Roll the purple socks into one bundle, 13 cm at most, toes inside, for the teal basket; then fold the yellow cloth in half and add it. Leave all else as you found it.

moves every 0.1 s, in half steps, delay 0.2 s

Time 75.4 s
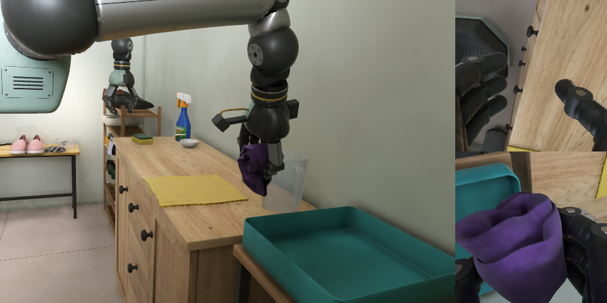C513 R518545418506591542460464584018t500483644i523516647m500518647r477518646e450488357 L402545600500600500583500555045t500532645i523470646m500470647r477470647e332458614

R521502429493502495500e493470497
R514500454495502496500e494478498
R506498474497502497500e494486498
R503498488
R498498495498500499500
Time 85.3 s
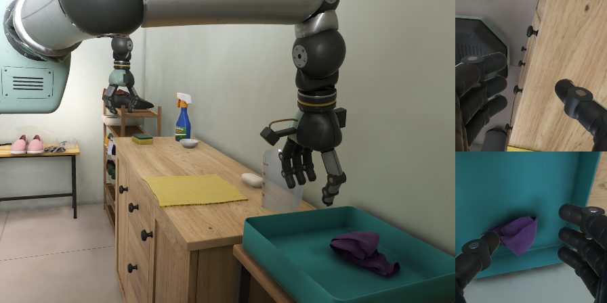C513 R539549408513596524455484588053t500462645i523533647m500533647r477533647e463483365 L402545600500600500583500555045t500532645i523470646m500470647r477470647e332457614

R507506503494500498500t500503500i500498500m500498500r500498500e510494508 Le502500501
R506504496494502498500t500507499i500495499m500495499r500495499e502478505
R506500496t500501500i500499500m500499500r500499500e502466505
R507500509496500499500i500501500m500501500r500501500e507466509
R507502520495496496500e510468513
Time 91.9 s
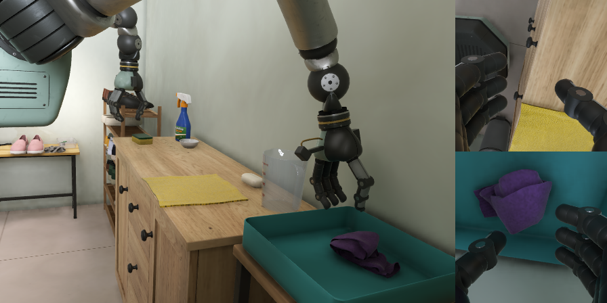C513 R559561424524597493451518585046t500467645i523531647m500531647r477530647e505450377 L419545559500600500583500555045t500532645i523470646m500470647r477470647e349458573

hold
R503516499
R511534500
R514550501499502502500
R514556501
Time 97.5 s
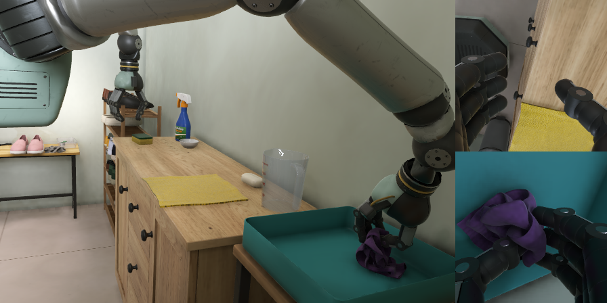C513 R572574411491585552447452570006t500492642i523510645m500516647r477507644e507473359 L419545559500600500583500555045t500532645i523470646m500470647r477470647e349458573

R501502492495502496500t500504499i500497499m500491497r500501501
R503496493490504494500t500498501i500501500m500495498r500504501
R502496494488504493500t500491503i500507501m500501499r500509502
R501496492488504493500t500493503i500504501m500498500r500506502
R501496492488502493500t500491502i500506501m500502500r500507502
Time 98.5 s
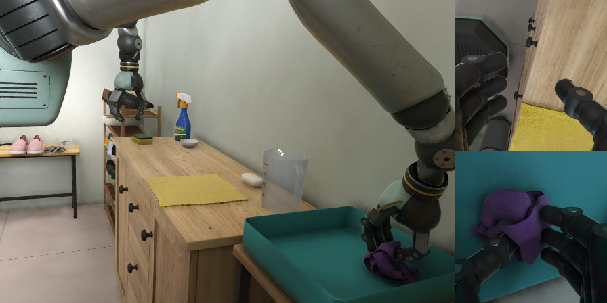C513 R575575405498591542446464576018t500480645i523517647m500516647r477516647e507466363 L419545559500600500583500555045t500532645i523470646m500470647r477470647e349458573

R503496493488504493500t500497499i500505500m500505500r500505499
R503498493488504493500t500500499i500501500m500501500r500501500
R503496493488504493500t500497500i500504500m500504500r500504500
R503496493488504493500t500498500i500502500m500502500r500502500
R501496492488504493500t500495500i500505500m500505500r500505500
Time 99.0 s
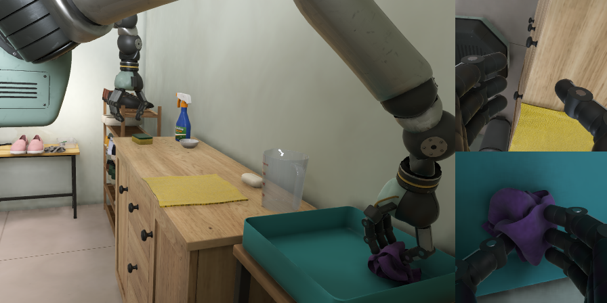C513 R577575403507595531446478581025t500478645i523521647m500521647r477521647e506461366 L419545559500600500583500555045t500532645i523470646m500470647r477470647e349458573

R503494493488502493500t500498500i500501500m500501500r500501500
R501490492488502493500t500496500i500504500m500504500r500504500
R501480492490502494500t500493500i500506500m500506500r500506500
R498460495493502495500t500490500i500509500m500509500r500509500
R492440499498502499500t500491500i500509500m500509500r500509500
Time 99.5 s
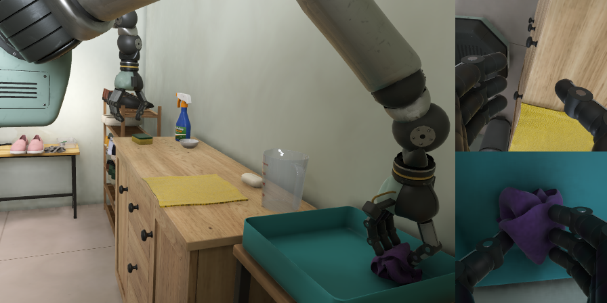C513 R578574401513597521447489584032t500474645i523524647m500524647r477524647e506458368 L419545559500600500583500555045t500532645i523470646m500470647r477470647e349458573

R474438501505504508500
R452450501511508517500t500496500
R435464501515510523500
R427472499516510525500
R440482500513508522500
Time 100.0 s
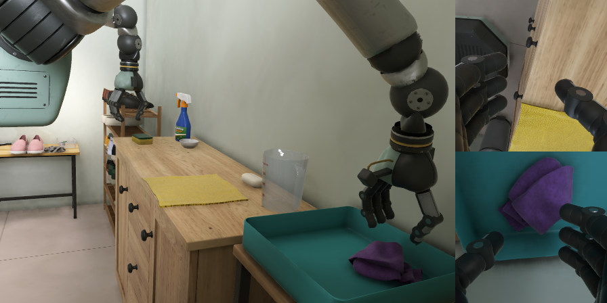C513 R573561400510597521451486586052t500465645i523534647m500534647r477534647e500449364 L419545559500600500583500555045t500532645i523470646m500470647r477470647e349458573

R461488502509506514500
R480494501505502508500
hold
hold
hold
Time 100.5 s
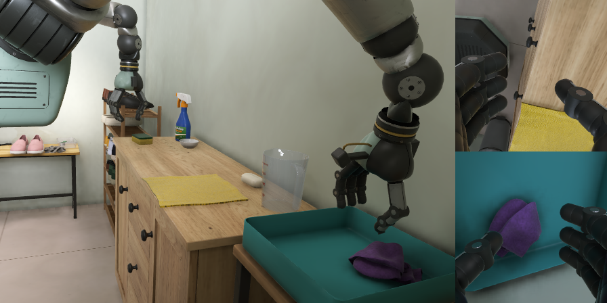C513 R560557401496595530460470587053t500464645i523535647m500535647r477535647e496448356 L419545559500600500583500555045t500532645i523470646m500470647r477470647e349458573

hold
R497496492497486492500e496486509
R496494483493470484500
R496492477492456476500
R496492473490446470500
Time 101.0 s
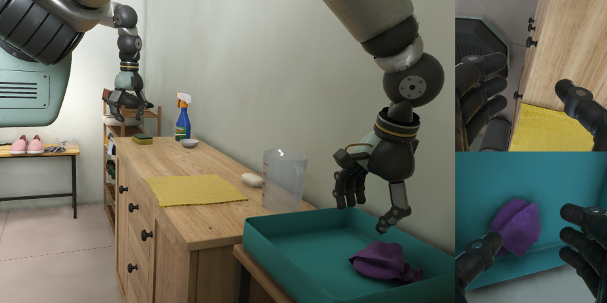C513 R560556399498596528449475582053t500464645i523535647m500535647r477535647e495445357 L419545559500600500583500555045t500532645i523470646m500470647r477470647e349458573

R496490471487440467500
R495492470487438467500
R495492468487436467500
R495492468489438468500e480474503
R496492466487438467500e475482486
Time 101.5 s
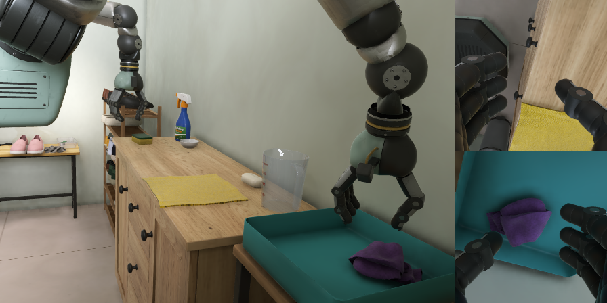C513 R560555391512597522409502542053t500464645i523535647m500535647r477535647e489438356 L419545559500600500583500555045t500532645i523470646m500470647r477470647e349458573

R495492468486440469500e475494471
R495494470489444472500e478496474
R495494474491452475500e482494486
R497496481494468483500e490494494
R497496490496480488500
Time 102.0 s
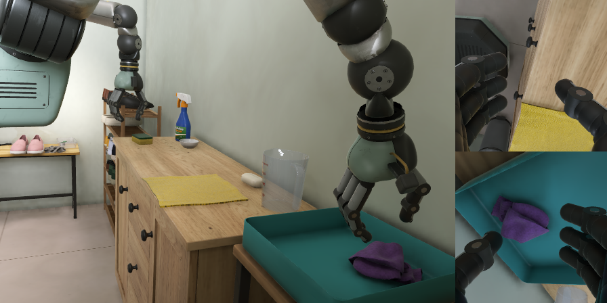C513 R560553383526594524404528492053t500464645i523535647m500535647r477535647e483435352 L419545559500600500583500555045t500532645i523470646m500470647r477470647e349458573

hold
hold
hold
R498498499e498510489
Re494524466
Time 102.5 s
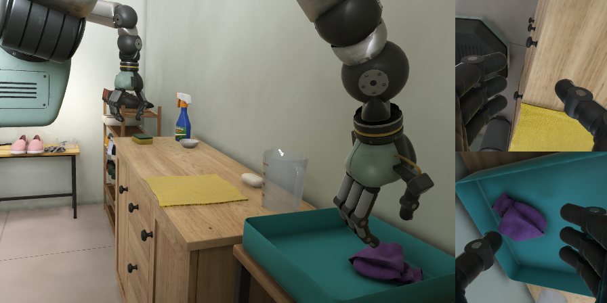C513 R560553382530592525409535479053t500464645i523535647m500535647r477535647e481433351 L419545559500600500583500555045t500532645i523470646m500470647r477470647e349458573

Re490538449
Re490544449
Re493548452
R498498499e493548457
R498500499e496554460
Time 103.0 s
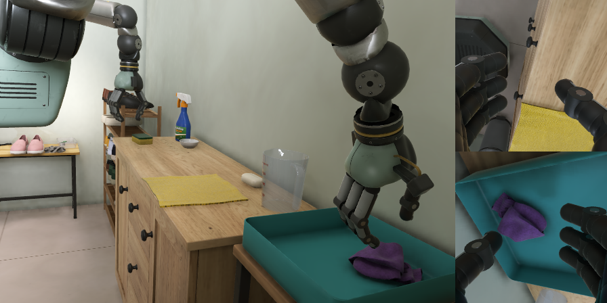C513 R560553381530592526409535480053t500464645i523535647m500535647r477535647e479440341 L419545559500600500583500555045t500532645i523470646m500470647r477470647e349458573

Re497558463
Re499560465
Re499562470
R496500500499500502500e501562475
Re504562480
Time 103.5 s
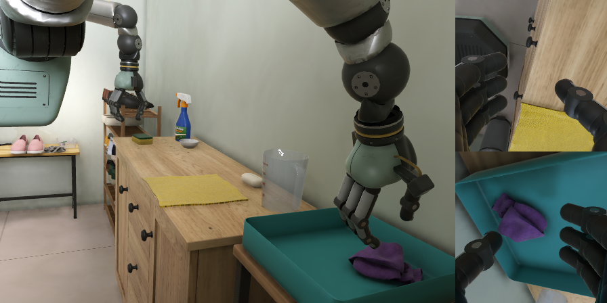C513 R560553381530592526409536480053t500464645i523535647m500535647r477535647e477458328 L419545559500600500583500555045t500532645i523470646m500470647r477470647e349458573

Re502556484
Re504554489
Re504550491
R497498501e505548493
Re504540495
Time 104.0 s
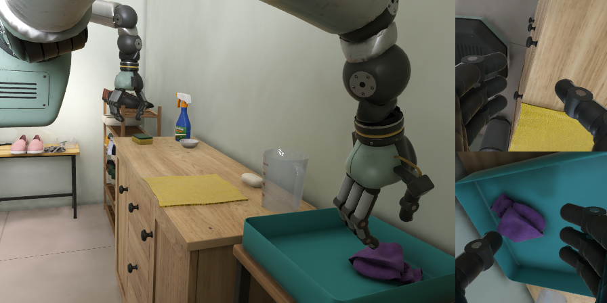C513 R560553381529592526408535480053t500464645i523535647m500535647r477535647e477472323 L419545559500600500583500555045t500532645i523470646m500470647r477470647e349458573

Re503530497
Re504526500
R497498501e504524500
Re504520500
hold
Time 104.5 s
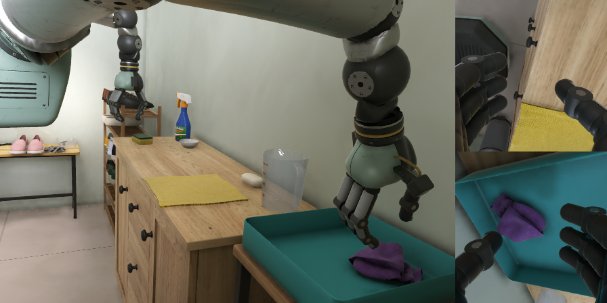C513 R560553381529592526409535479053t500464645i523535647m500535647r477535647e477480322 L419545559500600500583500555045t500532645i523470646m500470647r477470647e349458573

Re506516500
hold
Re506514502
hold
Re504514501 Le501500503
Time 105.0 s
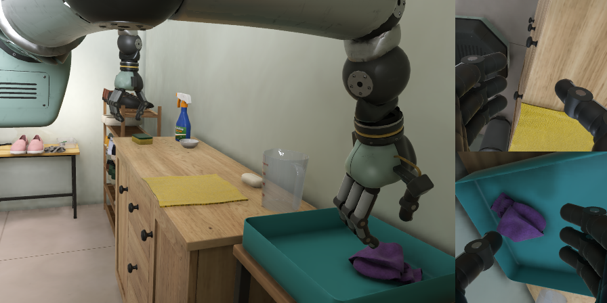C513 R560553381529592525408535480053t500464645i523535647m500535647r477535647e477483322 L419545559500600500583500555045t500532645i523470646m500470647r477470647e349458573

hold
hold
hold
hold
hold
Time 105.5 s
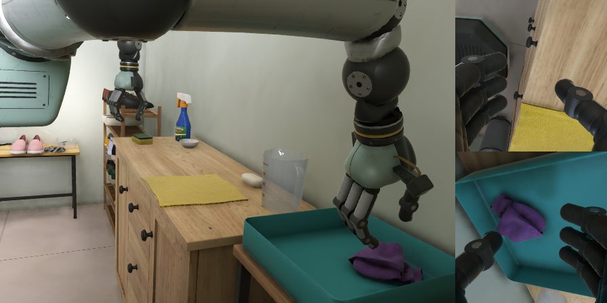C513 R560553381529592525409535479053t500464645i523535647m500535647r477535647e478485322 L419545559500600500583500555045t500532645i523470646m500470647r477470647e349458573

R479490511504498506500t500502500i500498500m500498500r500498500 L504498495
R458484524508496512500t500505500i500495500m500495500r500495500 L513498490500502500500
R443480536512496518500t500504500i500498500m500498500r500498500 L518498486
R431478544515494523500t500501500i500499500r500499500 L524498482500504500500
R421476555515492527500t500501500i500499500m500499500r500499500 L528498479
R417478564515492527500t500506499i500496499m500496499r500496499 L533500476500504500500
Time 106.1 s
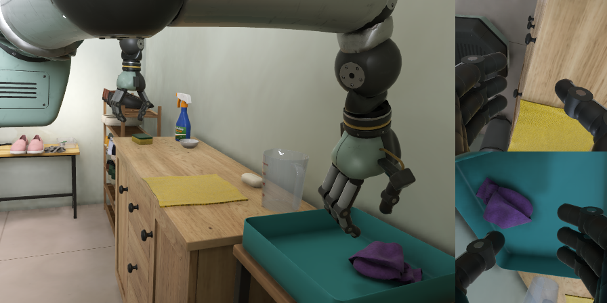C513 R550550387519593532406526479048t500467645i523532647m500532647r477532647e476484322 L422545556500600500584500554045t500532645i523470646m500470647r477470647e354456573

R419484576514492525500t500501500i500498500m500499500r500498500 L536504473497504501500e550480492
R424490584510492523500t500504500i500498500m500498500r500498500 L536508473497504501500
R434496592507492520500t500499500i500500501m500500501r500500501 L539512472500506500500
R440502599502492516500 L539516470500506500500
R443508602497492512500 L539518470500504500500
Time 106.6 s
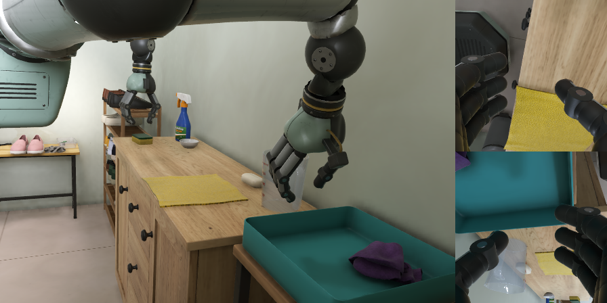C513 R530546404498591542403509476043t500469645i523530646m500530646r477530646e479485324 L431546550499600500586501551045t500532645i523470646m500470647r477470647e365452571

R447512604494492509500e565514560 L541518471498504499500
R449516603490494505500i500500499r500500499e572510575 L539518470498506499500
R452518606484494502500e581500596 L539516470
R451522608480494501500e582486616 L537518471500504500500
R451522608479494498500e572462629 L539520472500506500500
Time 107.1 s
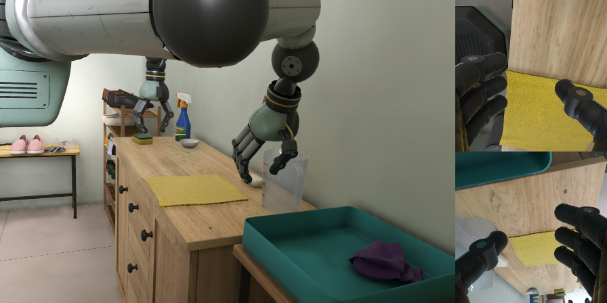C513 R515549432486591538405498469044t500468644i523530647m500530647r477530647e495488338 L443551542498600499588502547045t500532645i523470646m500470647r477470647e381451569

R451526603478494496500e561448635 L539520472498506499500
R447530602479494494500e547438649 L538524470498504499500
R443530596480496492500e528430653 L537526471500504500500
R442532593481496488500e511438663 L539528472500504500500
R442534587483496489500e498466658 L536528473500504500500
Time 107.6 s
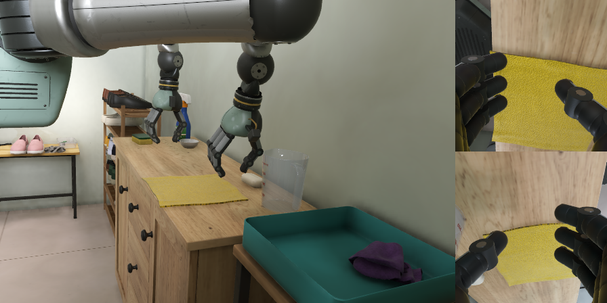C513 R502557460485597518407493465044t500468644i523530646m500530647r477530646e512478374 L455557534497600499590503543045t500532645i523470646m500470647r477470647e396453564

R445532581487496490500e484474646 L532526474500504500500
R455526566488496491500e478484622 L526522478500504500500
R466518549491498494500e477496592 L518516486
R476512529495498496500e484504556 L513508490
R486504514 L506504491
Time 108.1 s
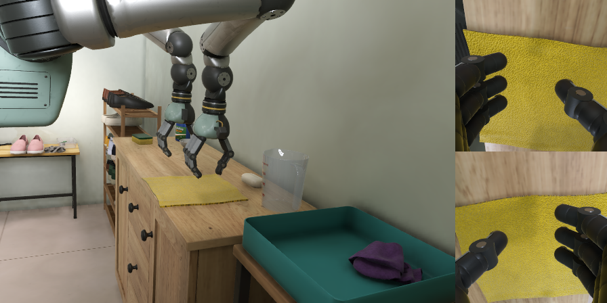C513 R487566483495600500408496462044t500468644i523530646m500530647r477530646e509467419 L465565528496600499592504539045t500532645i523470646m500470647r477470647e410458558

R494500504500500500500
R497498501500500500500
L498500499500502500500
hold
L498498499
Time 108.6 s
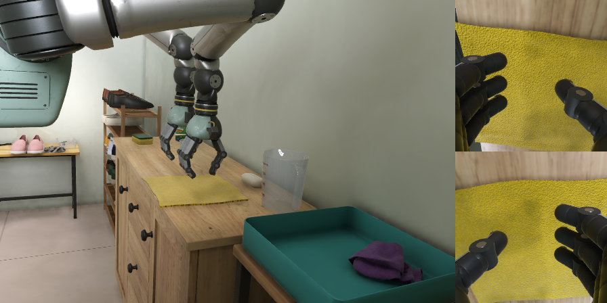C513 R484568486496600498408496462044t500468644i523530646m500530647r477530646e508467423 L467566526496600499592504539045t500532645i523470646m500470647r477470647e411459558

R499502497 L498502499
R501524498500502500500 L502522501
R501546498500504500500 L504546501500502500500
R501560498500504500500 L506560502500504500500
R501564498 L504562501501504498500
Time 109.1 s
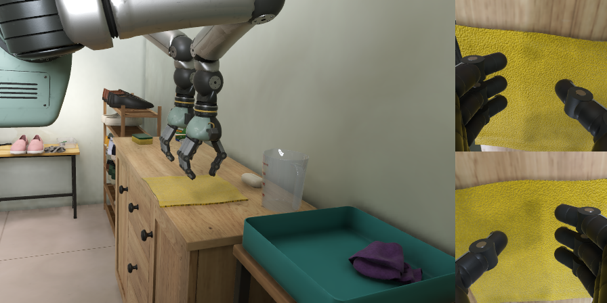C513 R484570486496600499408496462044t500468644i523530646m500530647r477530646e508469423 L467568527496600499592504538045t500532645i523470646m500470647r477470647e412460558

R499556497501502498500 L502554501e519532495
R499538497t500501500i500499500m500499499r500499500 L498538499500502500500t500499500i500501500m500501500r500501500
R498524499t500502500m500497499 L498524499t500497499
R498516499t500500501m500499500 L496514499t500499500
Rt500503500m500498500 Lt500497500i500501500m500502500r500502500
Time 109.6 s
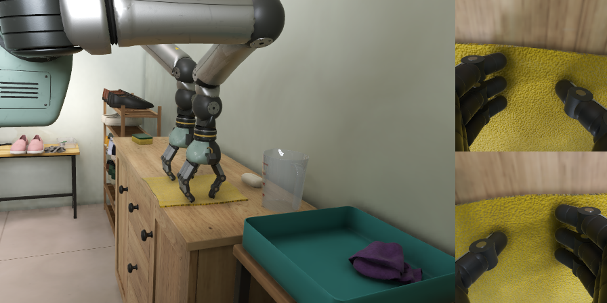C513 R484585486497600498407496464044t500468644i523530646m500530647r477530646e509478426 L468583527496600499593504536045t500532645i523470646m500470647r477470647e417469557

Rt500509499i500496500m500496500r500496500 Lt500491498i500504499m500504499r500504499
Rt500515497i500493499m500493499r500493499 Lt500485497i500507499m500507499r500507499
Rt500516496i500492499m500491499r500492499 L497510497t500484496i500508498m500508498r500508498
R498516499t500514496i500492499m500491499r500492499 Lt500486497i500508499m500508499r500508499
Rt500510497i500493499m500492499r500493499 L499508497t500490498i500507499m500507499r500507499
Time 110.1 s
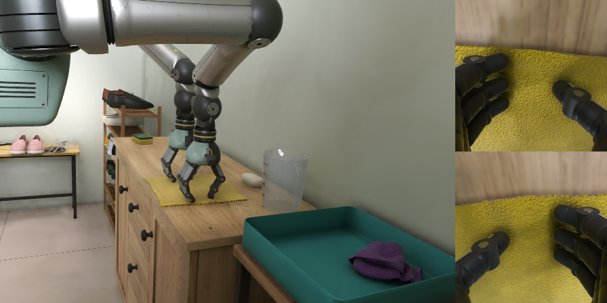C513 R484585487497600499407497464033t500476643i523526645m500526646r477526645e509478426 L468584527497600499593503536032t500524643i523474646m500474646r477474646e417470557

R502512501t500507499i500493500m500493500r500493500 Lt500493499i500506500m500506500r500506500
Rt500505499i500494500m500494500r500494500 L501506498t500494499i500506500m500506500r500506500
Rt500504499i500495500m500494500r500495500 Lt500495499i500506500m500506500r500506500
Rt500504499i500495500m500495500r500495500 L501506498t500495500i500505500m500505500r500505500
R503510499t500504499m500495500r500496500 Lt500496500i500505500m500505500r500505500
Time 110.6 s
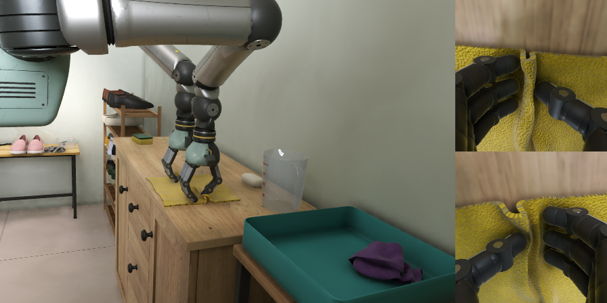C513 R484585487496600499407496464011t500488640i523517644m500517644r477517644e508479427 L468584527496600499593504535011t500511640i523483644m500483645r477483645e417470557

R502510501t500504500i500497501r500496500 L501506498t500496500i500504500m500504500r500504500
Rt500504500i500497501m500496500 Lt500495499i500505500m500505500r500505500
Rm500495500r500497500 L501506498m500506499
Rt500504499i500497500r500497500 Lt500495498i500504500r500504499
R502512501t500505498i500497500m500494499r500497500 L501506498t500494498i500503500m500507499r500504499
